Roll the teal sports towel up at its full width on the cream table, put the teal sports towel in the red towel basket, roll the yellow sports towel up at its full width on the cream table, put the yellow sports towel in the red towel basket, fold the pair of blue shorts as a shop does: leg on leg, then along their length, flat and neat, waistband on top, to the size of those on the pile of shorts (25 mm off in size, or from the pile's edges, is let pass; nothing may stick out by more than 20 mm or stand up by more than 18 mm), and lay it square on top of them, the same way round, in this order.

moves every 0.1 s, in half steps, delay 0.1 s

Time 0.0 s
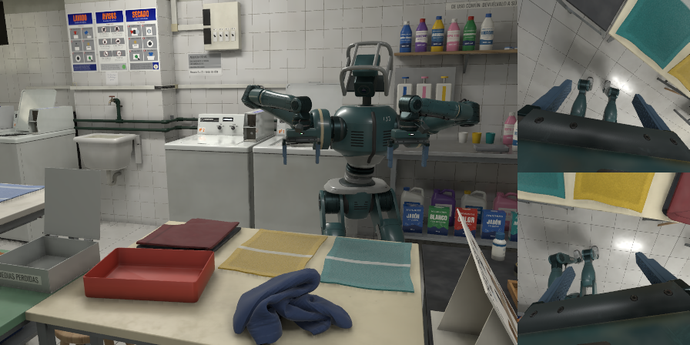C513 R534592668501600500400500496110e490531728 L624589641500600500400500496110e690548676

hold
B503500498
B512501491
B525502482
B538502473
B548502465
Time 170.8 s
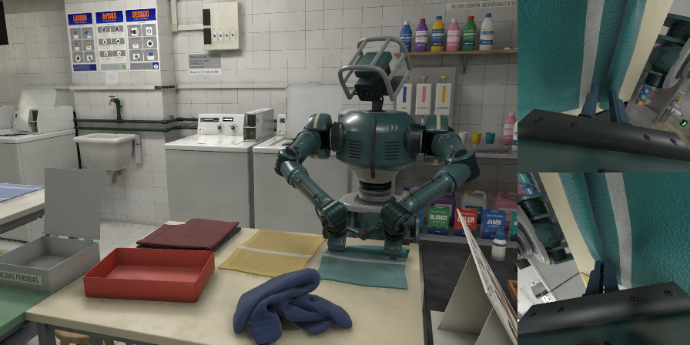C513 R562646592521574564478567429004e519581622 L596644577520578560524437574021e647577580

L495490485481500507504
L498488490479500506500
L500486498477500506503
L500484502477500508500
L500484502475500508503e532462499
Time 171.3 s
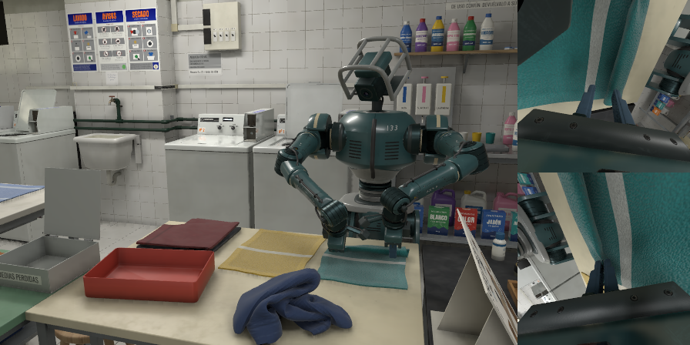C513 R562645592521574564478567429004e519581622 L595641575515588545527453584031e653570579

L500484500475500508500
L500484502475500508500
L502488510473500509500
L505492519471500509503
L508494523469500509500
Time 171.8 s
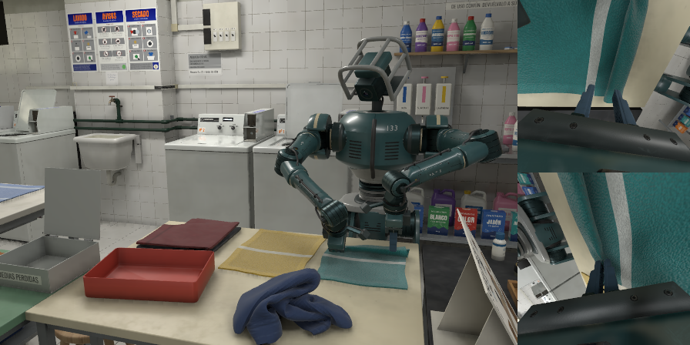C513 R562645592521574564478567429004e519581622 L595637576508597523530476592034e661561579

L508492525469500509500
L508492525469500509500e526462508
L508494525469500511500
R500500500 L506500523471500509500
L506508521475500508503
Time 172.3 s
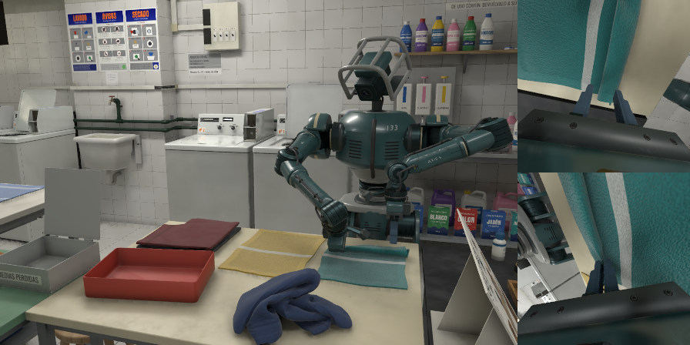C513 R562645592521574564478567429004e519581622 L598635583498600492530508595037e669552581

L506510521477500508500
L508510521479500508500
L508510523479500506500
L506510521479500506500
L502506514487500504500
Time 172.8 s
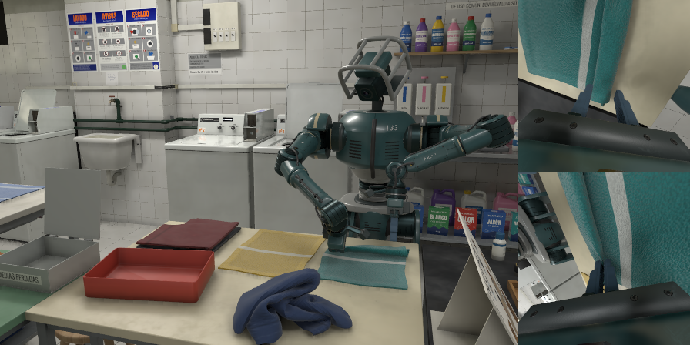C513 R562645592521574564478567429004e519581622 L599637588492596473529528592040e668552581

hold
hold
L500510500498500500500
L500520498494500501503
L500526498492500503500
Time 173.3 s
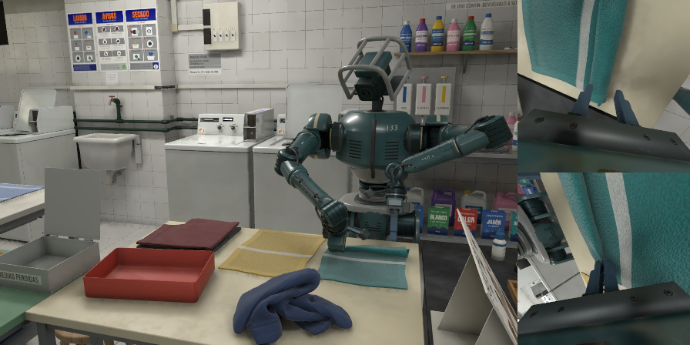C513 R562645592521574564478567429004e519581622 L600639589490594467528535589040e667553581

L500524498494500503500
L500520498
L500518498e490508500
L500516500502500500500
L500516500502500500485
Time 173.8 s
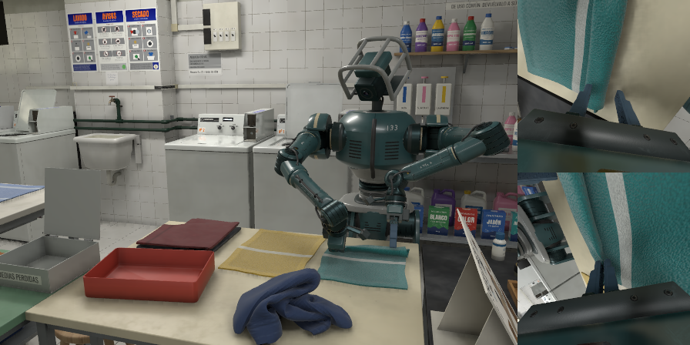C513 R562646592521574564478567429004e519581622 L600645589488592464528538588043e665557580

L499512496506500497500
L499510492508500497479
L497504492502500500500
L499504494496500503487
L500504498494502501500
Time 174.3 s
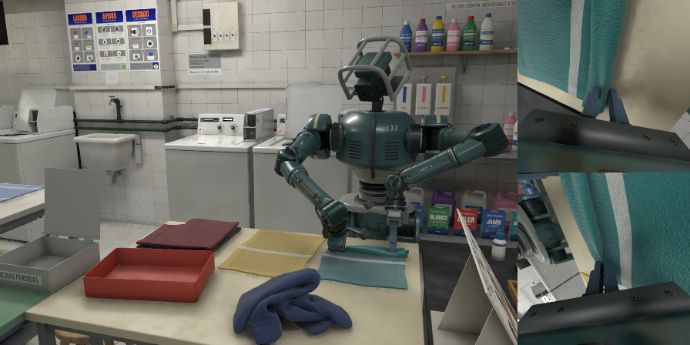C513 R562645592521574564478567429004e519581622 L599647588490594467528535589019e665558580

L502504498498500500494
L502502500500500500495
hold
L500502502
hold
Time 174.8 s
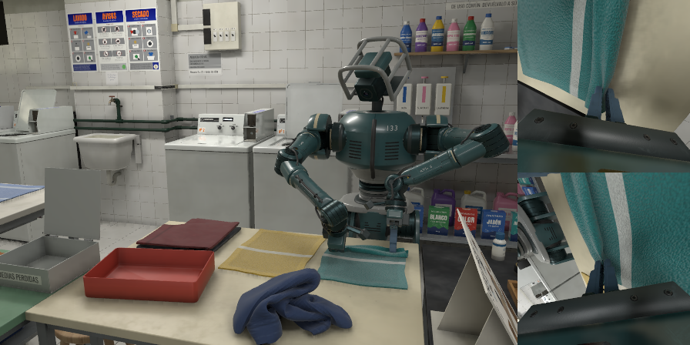C513 R562645592521574564478567429004e519581622 L599647587488593464528538588009e665558580

hold
R499498496500500502510
R496496490500500502514
R496494487496500503500
R495494485492500503503
R495492483487500504500e494478499
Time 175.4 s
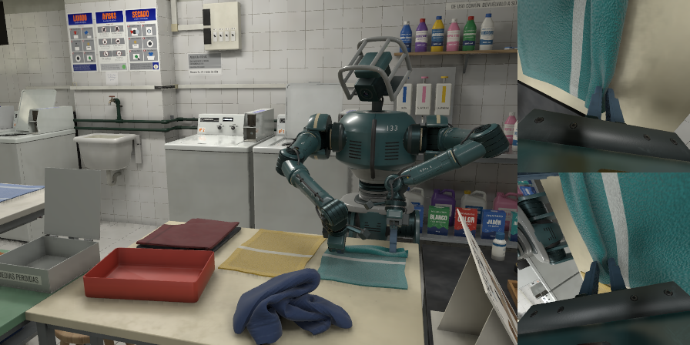C513 R561645590519576563477566428021e520581621 L599647587488593464528538588009e664558580

R495490485485500505503
R495488485483500505500
R495490485481500505503
R496488490479500508500
R500486498477500508504
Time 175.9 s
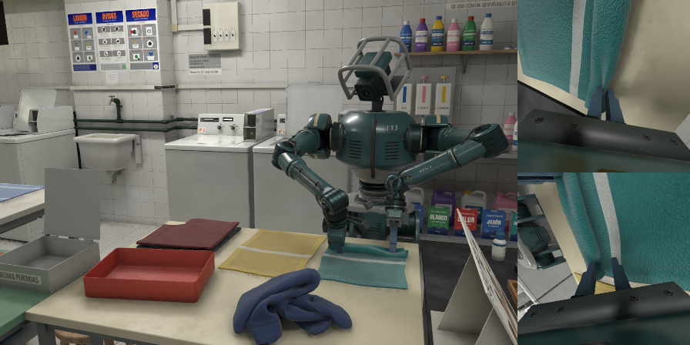C513 R560642586516585550474553419027e517575622 L599647588488593464528538588009e664558580

R500484502477500508500
R500484502477500508503
R500484502475500508500e474466514
R500484502475500508500e476460516
R504488510473500511500e473464521
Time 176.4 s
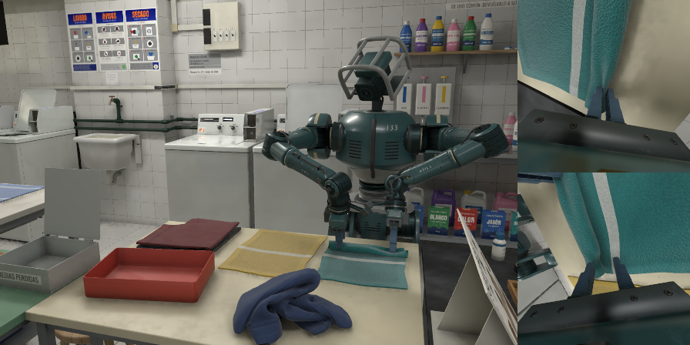C513 R560638586509595530471532410034e509567626 L599647588488593464528538588009e664558580

R505492519471500511503e471468523
R508494523469500511500
R508494523467500511500
R508494525469500511500
R508494525469500509500
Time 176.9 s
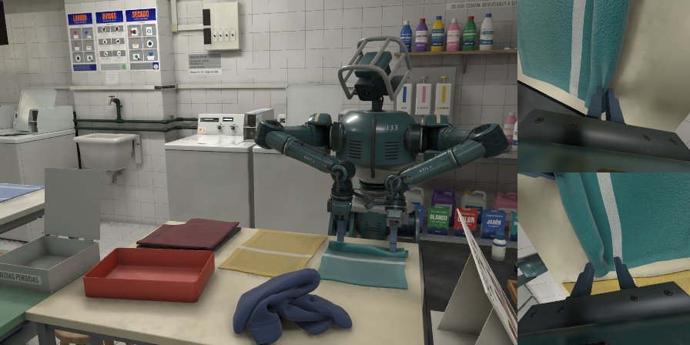C513 R561636591500600503470503405037e503558632 L599647588488593464528538588009e664558580

R508500521473500509500
R507508519475500508503
R507512519477500508500
R507512519479500508500
R505512519479500510500
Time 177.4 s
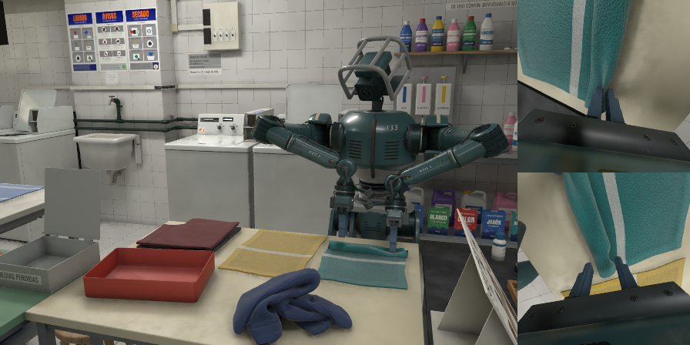C513 R563637597493598479470478407040e501554634 L599647588488593464528538588009e664558580

R505510517479500510500e513494490
R504506512487500504500e509494494
hold
hold
R500500500500500500500
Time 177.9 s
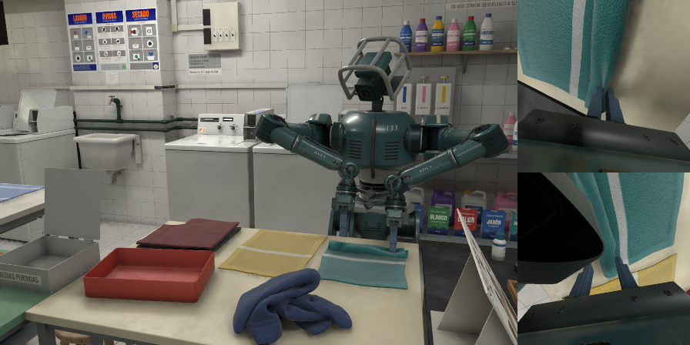C513 R564638600489594468471466410040e503553632 L599647588488593464528538588009e664558580

hold
hold
R498510498498500502500
R498520498494500503503
R497524496492500501500
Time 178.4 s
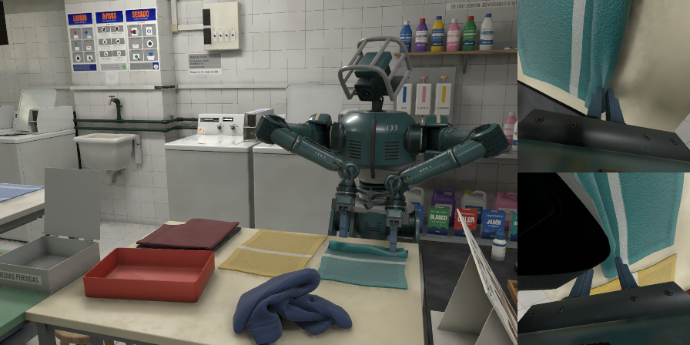C513 R564640600489594467472465411040e504553632 L599647588488593464528538588009e664558580

R497522496494500501500
R498520498
R500518498500500500497
R500518498502500500500
R500516498502500500486
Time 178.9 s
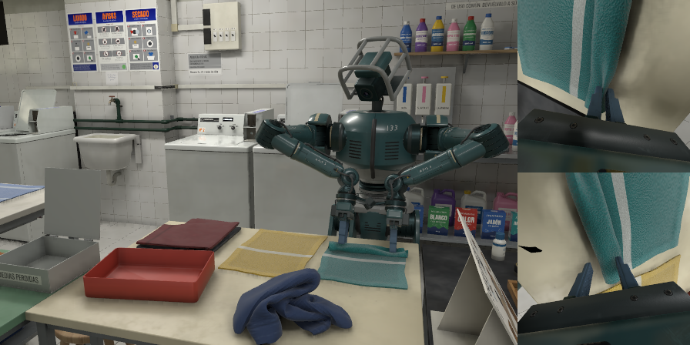C513 R564646599488593464472462412040e504558631 L599647588488593464528538588009e664558580

R499512496504500499500
R499508494506500497487
R499506494502500500500
R497504494496500501500
hold
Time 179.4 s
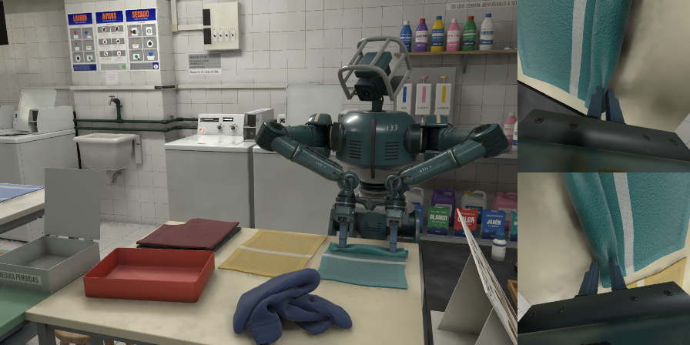C513 R564647598489593466472464411019e504559630 L599647588488593464528538588009e664558580

hold
hold
R500502498500500500490
R500504498
hold
hold
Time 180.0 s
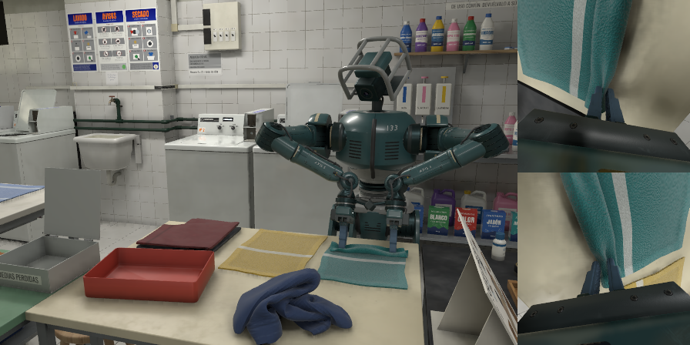C513 R563648598489593464472462412014e504560630 L599647588488593464528538588009e664558580

R500504500500500502493
R500502502500500502493
R500502502500500500494
R500504500502500498495
hold
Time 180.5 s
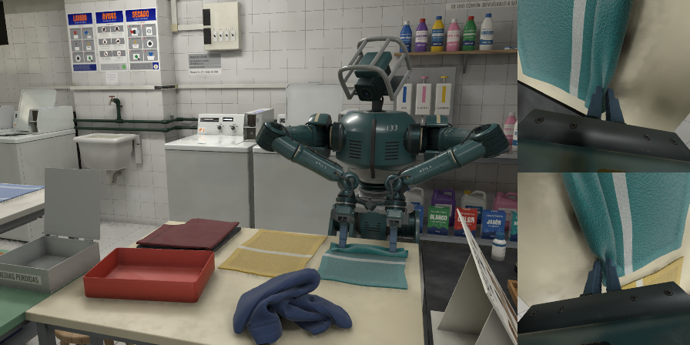C513 R563647598488593464472462412009e504560630 L599647588488593464528538588009e664558580

hold
R500504500500500500495
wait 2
R500504500
hold
R500502500502500500500
R502500502506500497500 L500498498504500497500
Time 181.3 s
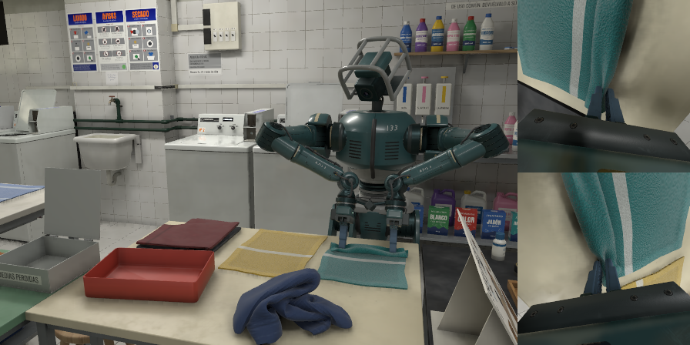C513 R563647598488593464472462412008e504559630 L599647588488593464528538588009e664558580

R503498506508500497500 L500494498508500497500
R507498517510500496500 L504492510510500496500
R511498527512500496500 L508494523510500496500
R511496533512500496500 L509496531510500496500
R509496531512500496500e498492502 L509496529512500496500
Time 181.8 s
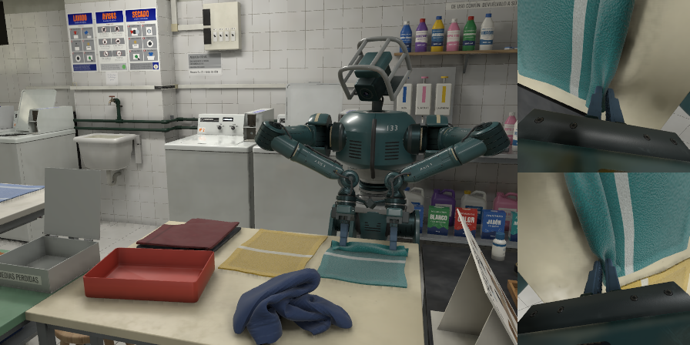C513 R565647601490595471471469409008e504559631 L600646590491595470529531590008e665557580

R505496517515500493500e497490505 L505494515515500495500
R502494502521500492500 L500492502521500494500
R499490494525500492500 L497492492525498492500
R499490492525500492500 L499490492525498492500
R499488494525500490500 L499490494525500492500
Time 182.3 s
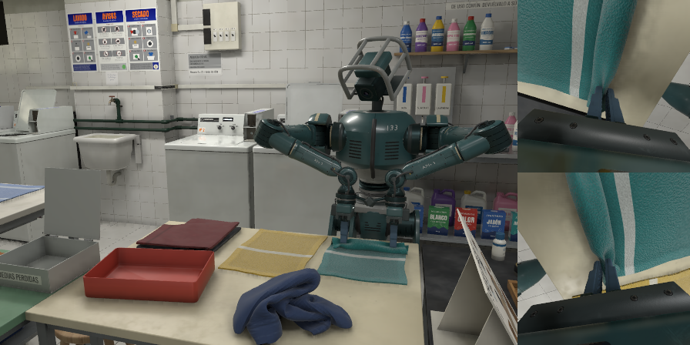C513 R565645604495599488470487406007e503557632 L601644593497599487530514594008e667556580

R499488494525500490500 L499490494525500492500
R496492490525500490500 L496492490525500492500e498504498
R496494487525500492500 L496494487525500494500e496506499
R495496485525500492500 L495496485527500491500
R498494486525500492500 L496496487527500491500
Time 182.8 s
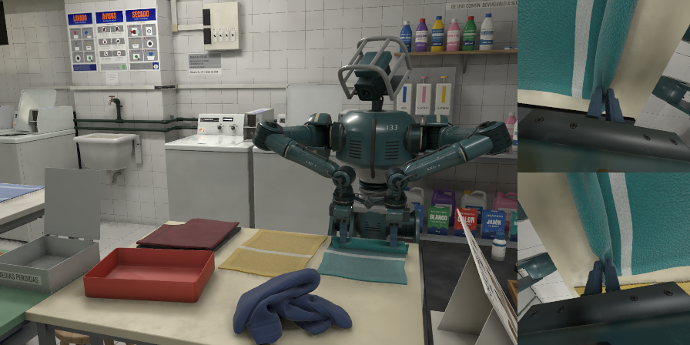C513 R565642601503599510470510405007e502559632 L600642590503600509530490595008e667556580

R495494485527500489500 L496494487527500491500
R495494485527500489500 L495494485525500492500
R493498485525500492500e516516487 L495498483525500492500
R493502483523500492500e523516482 L495502483523500494500
R495504481521500492500 L495504483523500494500
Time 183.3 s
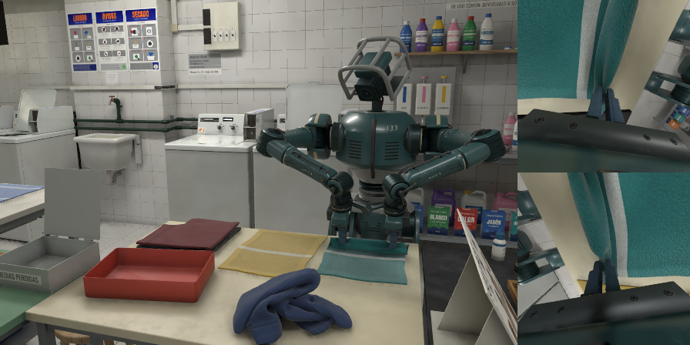C513 R563641597511593535471536411007e506565629 L598641586511593534529464589008e662563579

R495504481521500492500 L495504481523500492500
R493504483523498492500 L495506481523500492500
R493504481523498492500 L495506481521500492500
R493508483521500494500 L495508483519500493500
R493512485519500495500 L495512483519500493500
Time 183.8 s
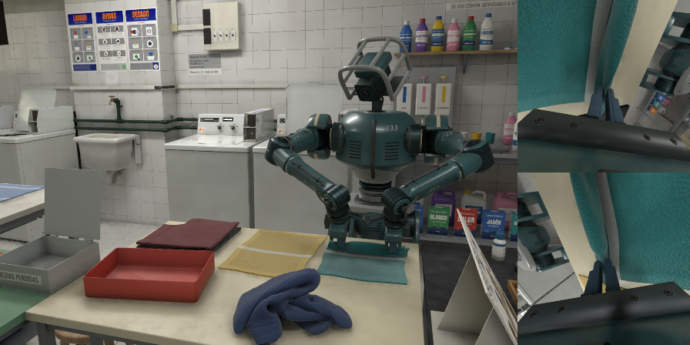C513 R562642592516584551475554419007e512571625 L597642581516585551526447581008e655569579

R493514485517500495500 L495514485519500493500
R495512485515500493500 L496512487517500493500
R497508492510500496500 L499508492510500496500
R498502498504500499500
hold
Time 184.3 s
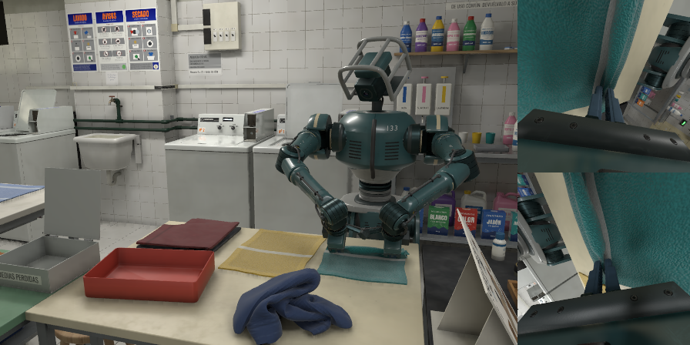C513 R561645589520576561477565427007e521579621 L596644578520576562523435573008e646577581

R500500500
L500502498500500500504
L499500494e492492501
L498498490498500500508e494494501
L496494487494500501500e494492499
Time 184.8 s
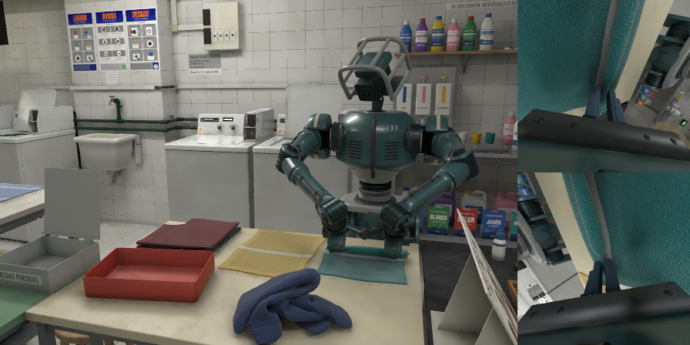C513 R561645589520576561477564427007e521578621 L596644577520576562523435573017e645577581

L493494485492500503503
L493492483487500504500
L495490485483500505503
L495488485483500507500
L495488485481500507505
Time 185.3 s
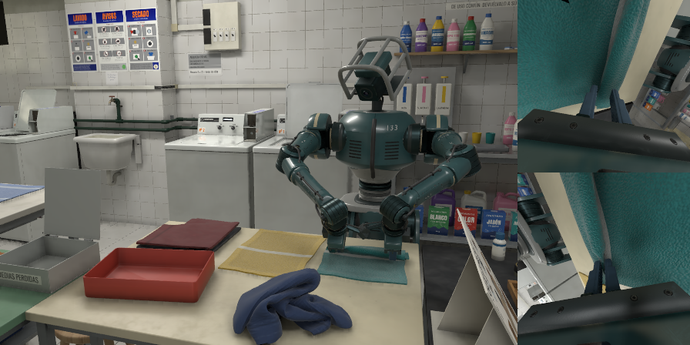C513 R561645589519576561477564427007e521578621 L595642573517583553525444579024e646573580

L496486490477500506500
L500478498471500509505
L500476502469500509500e542446499
L501476504467500511500e543448501
L502484510467500510500
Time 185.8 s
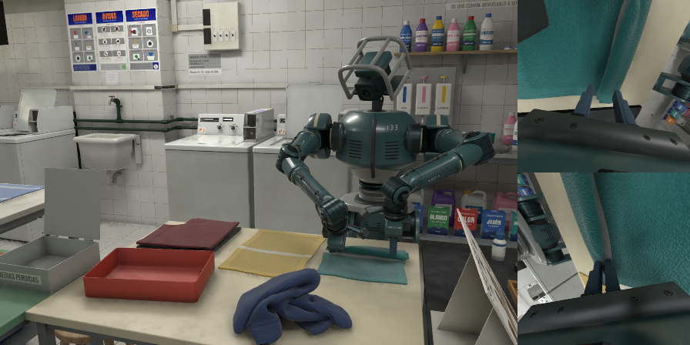C513 R561645589519576561477564427007e521578621 L594637572511594531529467590034e655564579

L507490519469500509500
L508494523469500511500
L506492525469500511504
L506492525469500509500
L506494525469500509500e516462510
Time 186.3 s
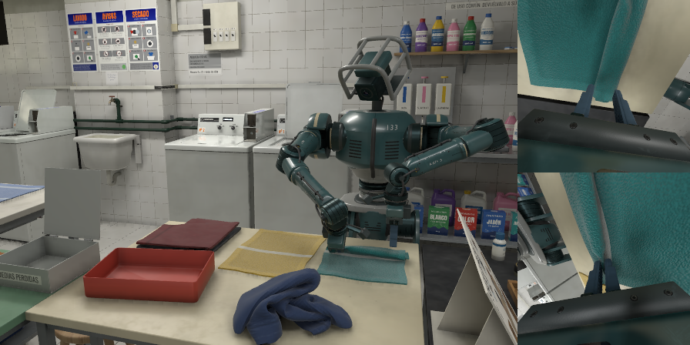C513 R561645589519576561477564427007e521578621 L596635577501600503530497595038e665554581

L508500523471500509500
L508506523475500508500
L508510523477500508500
L508512523479500508500
L506512523479500506503
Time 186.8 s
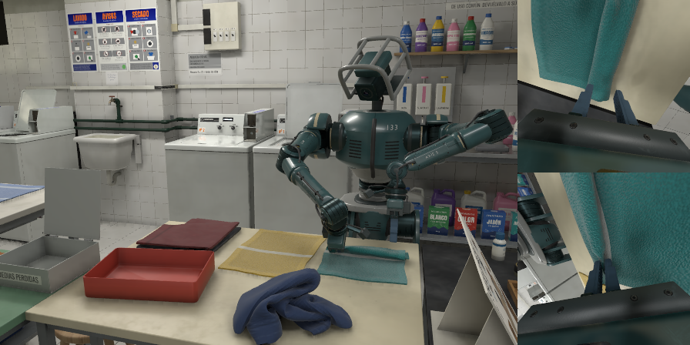C513 R561645589519576561477564427007e521578621 L598636583493597479530522593038e667548582

L506510523479500506500
L505506515487500504500
hold
hold
hold
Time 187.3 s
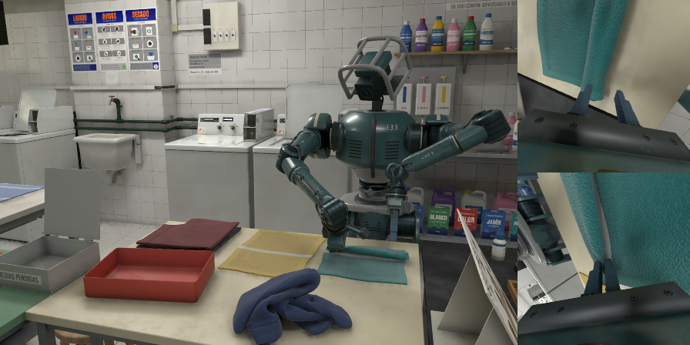C513 R561645589519576561477564427007e521578621 L599638587490594467529534589041e666548582

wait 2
L497510494496500501500
L496520488492500503503
L493526485490500504500
L493524485492500503500e487512496
L496520490496500501500
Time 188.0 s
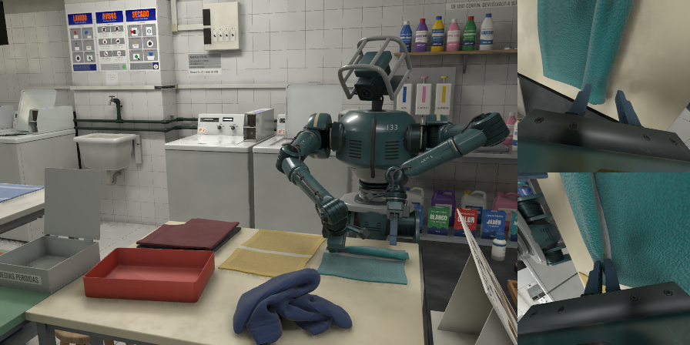C513 R561645589519577561477564427007e521578621 L598641585488592463528538588044e664551581

L499516494
L500516500
L500516500502500500485
L500514498506500497500
L499510494508500497475
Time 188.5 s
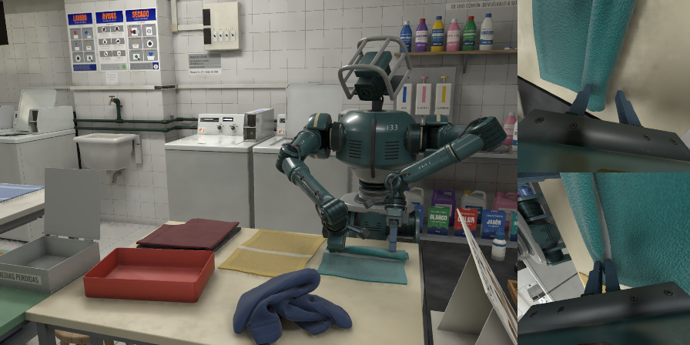C513 R561645589519577561477564427007e521578621 L598646584488592462528540588044e662553581

L499506492502500500500
L499504494496500503500
hold
L500502500498500500500
hold
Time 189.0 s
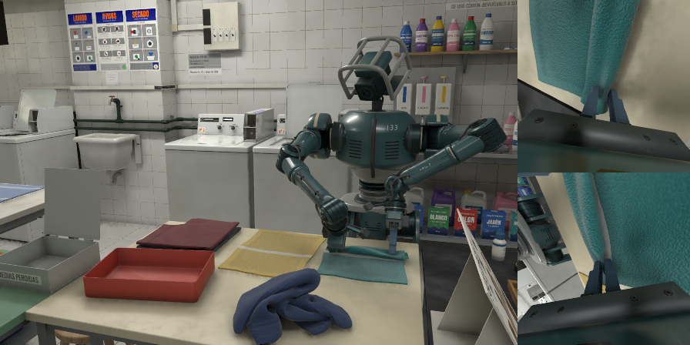C513 R561645589519577561477564427007e521578621 L597647582488592463528539588019e662554580

L500502500500500500490
hold
hold
hold
L502504500500500500494
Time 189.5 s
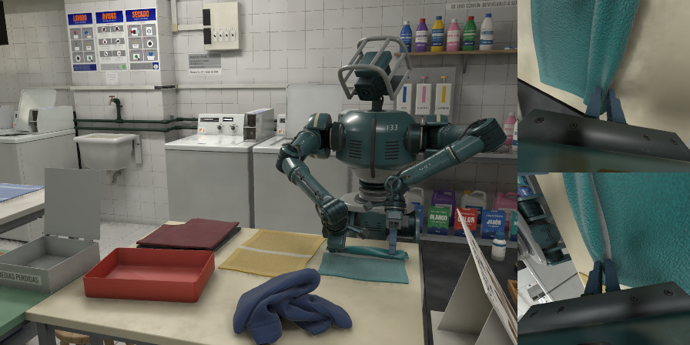C513 R561645589519577561477564427007e521578621 L597647582488592463528539588012e662554580

L502504502500500500494
L502504502500500498495
L502502502502500498495
L502504500502500500495
L502504500
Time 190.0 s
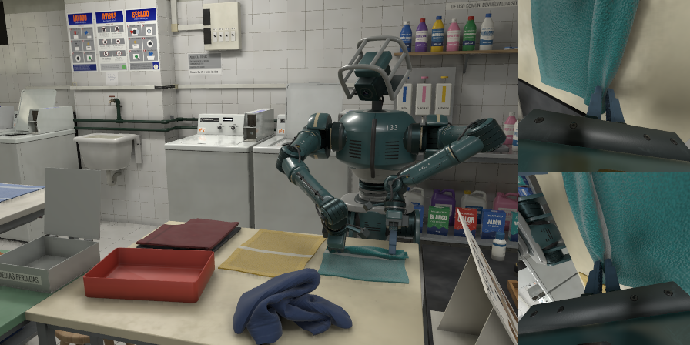C513 R561645589519577561477564427007e521578621 L597647583488592462528539587009e662554580

hold
hold
R497496494500500500505
R496494488500500500511
R495494485496500501500
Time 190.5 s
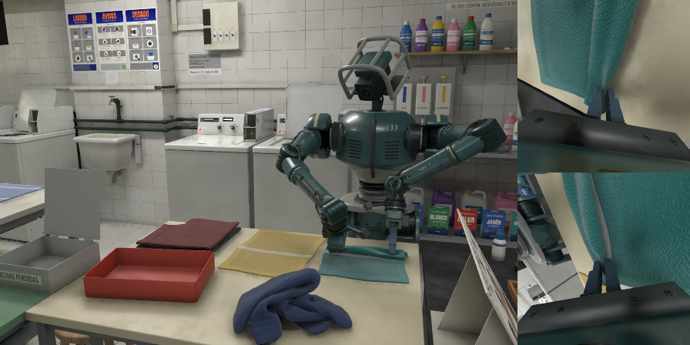C513 R561645589519577561477564427013e521578621 L597647583488592463528539588009e662554580

R495494485492500501503
R493492485487500504500
R495490485485500505503
R495490485483500505500
R495488485481500507505
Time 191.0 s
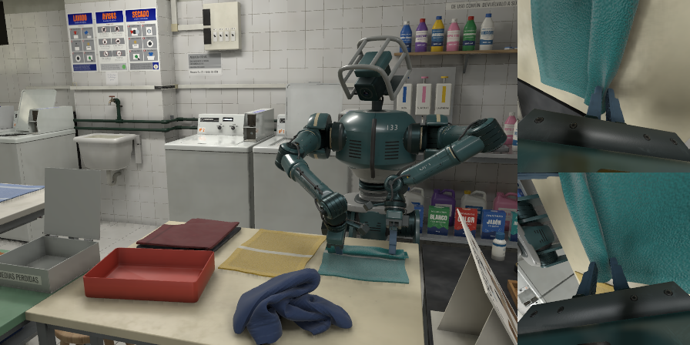C513 R559643585518582555475557422024e520575621 L597647583488592463528539588009e662554580

R496484490477500510500e473460511
R500480498471500511505e463450518 Le498502500
R500478502469500511500
R501478504469500509500
R504482510469500509500
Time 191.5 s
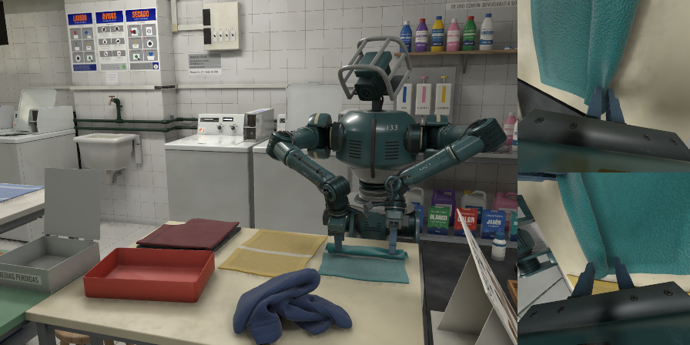C513 R559638583511593535472536411034e512566625 L597647583488592463528539588009e662554580

R507490519467500511500
R508494523467500511500
R508494523469500511504e479462522
R508494525469500511500e487462518
R510494525469500511500e490466516
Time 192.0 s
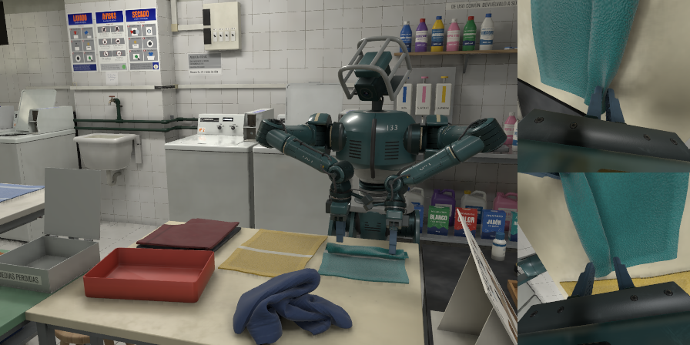C513 R560635588502600506470506405038e504556631 L597647583488592463528539588009e662554580

R508500523473500509500e496476511
R508508521477500508500
R505512519479500508500
R507512519477500508503
R508512521477500508500
